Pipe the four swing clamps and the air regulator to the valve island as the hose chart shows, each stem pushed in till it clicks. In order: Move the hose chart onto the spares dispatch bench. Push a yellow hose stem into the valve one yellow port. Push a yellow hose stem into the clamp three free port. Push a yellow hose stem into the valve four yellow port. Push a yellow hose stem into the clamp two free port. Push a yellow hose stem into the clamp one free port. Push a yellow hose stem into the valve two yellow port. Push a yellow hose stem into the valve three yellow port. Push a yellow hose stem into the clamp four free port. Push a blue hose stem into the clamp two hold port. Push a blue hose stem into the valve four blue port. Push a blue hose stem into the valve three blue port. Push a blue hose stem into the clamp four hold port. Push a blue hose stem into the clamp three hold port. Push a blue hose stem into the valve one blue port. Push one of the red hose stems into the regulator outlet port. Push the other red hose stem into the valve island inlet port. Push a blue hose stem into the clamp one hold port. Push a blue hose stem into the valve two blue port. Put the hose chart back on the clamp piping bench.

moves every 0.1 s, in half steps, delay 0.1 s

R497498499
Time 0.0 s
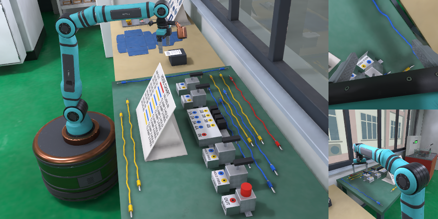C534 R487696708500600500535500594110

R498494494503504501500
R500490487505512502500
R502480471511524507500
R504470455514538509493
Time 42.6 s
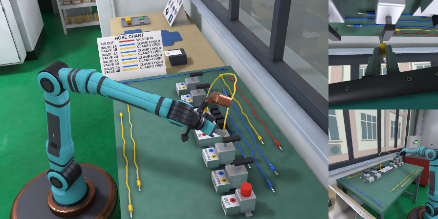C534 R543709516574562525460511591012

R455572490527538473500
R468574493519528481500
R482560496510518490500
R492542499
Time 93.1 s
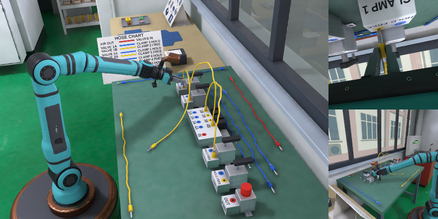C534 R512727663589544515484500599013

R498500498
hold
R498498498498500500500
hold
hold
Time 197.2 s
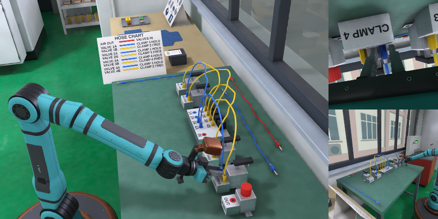C534 R540734490585546526471500596023

R474478491498498502500
R459462477496494504500
R451448461490486508500
R458432444483474513500
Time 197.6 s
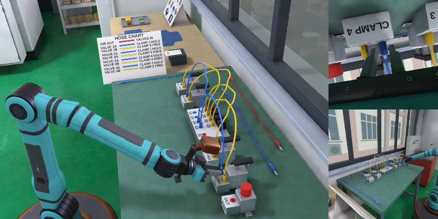C534 R536731488583548527469501595023

R476426430475466520500
R504426424465458524500
R531432424459452529500
R559442434455450532500
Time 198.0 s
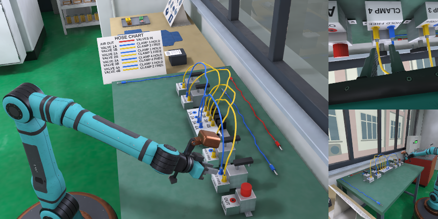C534 R532720479573559534453509588023

R581452450451450532504
R598462473450452532500
R608472494447454531504
R613482520447456530500
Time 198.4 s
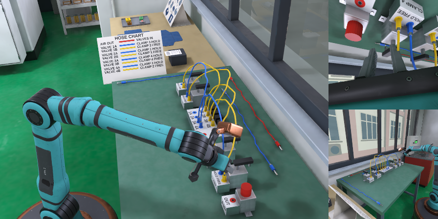C534 R544712469550580533427519566027

R613492540444458530500
R609502560445460528500
R604512575444460528505
R598520584444462527500
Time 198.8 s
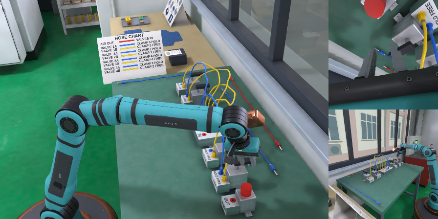C534 R564710474528595514410520538029

R595528589444462526500
R591540589445464525500
R585550587445464523500
R578564579447466520500
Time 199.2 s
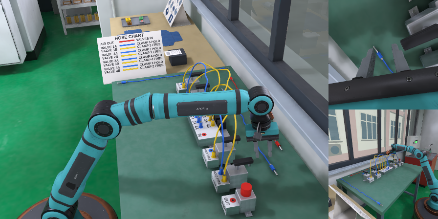C534 R580715488512598486401513511034

R567572569454468515500
R549578551465476512500
R533572534474482508500
R516558518
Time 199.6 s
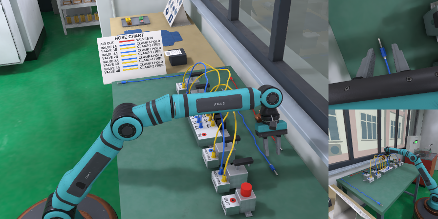C534 R593729502506591459401502489034

R506538508
R499520502498498499500
hold
R498500499
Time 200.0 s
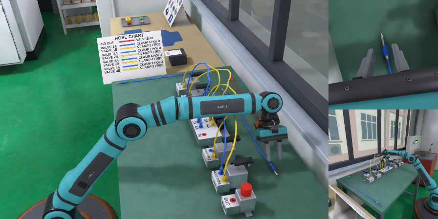C534 R595735503507589456401500486034

hold
hold
hold
hold
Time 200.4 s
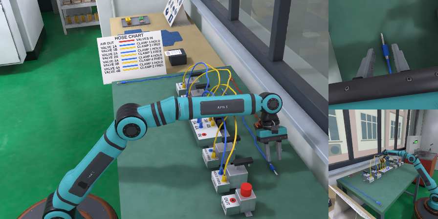C534 R595736503507589455401500485034

hold
R497496497
hold
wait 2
R496498499500500500491
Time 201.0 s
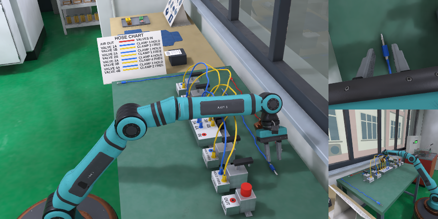C534 R595736503507589455401500485034

R496502499
R496510501500498500500
R498522501500494500500
R497534503500492500500
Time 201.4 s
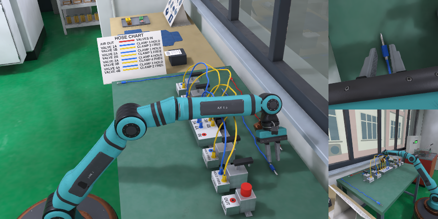C534 R595737503507589455401500485025

R497540503
R497542501500496500500
R497534501
R498524499
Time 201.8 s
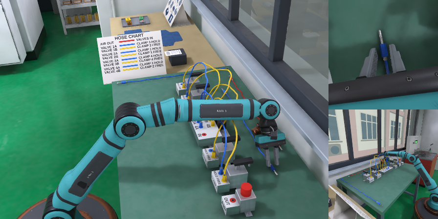C534 R595744504508589455402500481025

R498512499
hold
hold
R496498499500500500475
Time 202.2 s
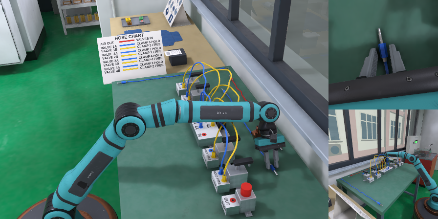C534 R595747504508589456402500481025

hold
hold
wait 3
R498484499
R497468497
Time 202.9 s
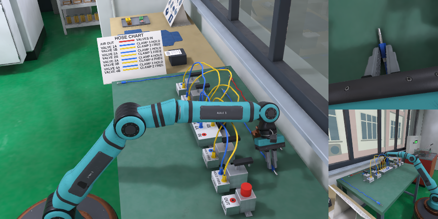C534 R595747504508589455402500481013

R492438493504504499500
R483412488509508499500
R468388476518514498500
R454374466525520495500
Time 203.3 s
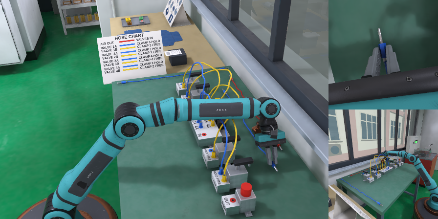C534 R594739503507590457401500483013

R438370455533526493500
R429376447539530491500
R417384444543532490500
R408392442544534487500
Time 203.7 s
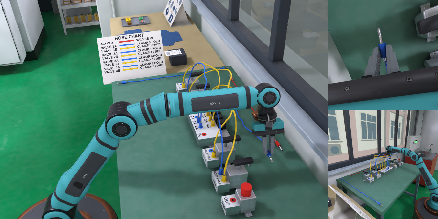C534 R585719497506596472400505497013

R401398443545536484500
R395406447546536481500
R388414454546536479500
R381424464546536477500
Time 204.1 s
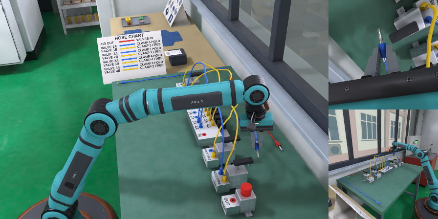C534 R570702487511599496403512520013

R377438483547536474500
R376454501549536472500
R379476526551536472500
R387494549551536473500
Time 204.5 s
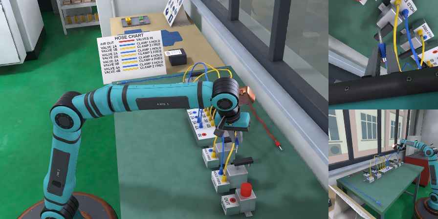C534 R550691483527594519411517543013

R401514575551536471500
R415530591549536471500
R437544605548536471500
R456556610547536471500
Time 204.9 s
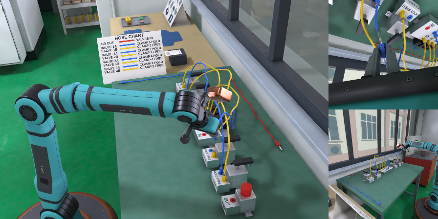C534 R531693496551577539428513568013

R479566610543534470500
R498576606537534472500
R516586592531532474500
R529592577525528479500
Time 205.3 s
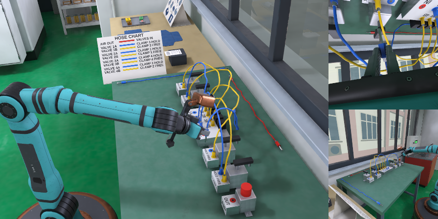C534 R528703512569558544443506582013

R531590555517522484500
R528582538511514490500
R518564522505508495500
R510542512
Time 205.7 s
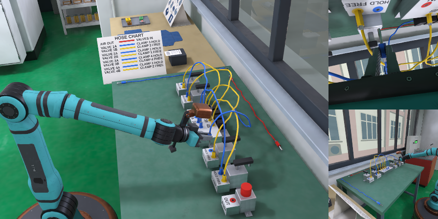C534 R533718523580546539456500590013

R503520505500502498500
R500506500
hold
hold
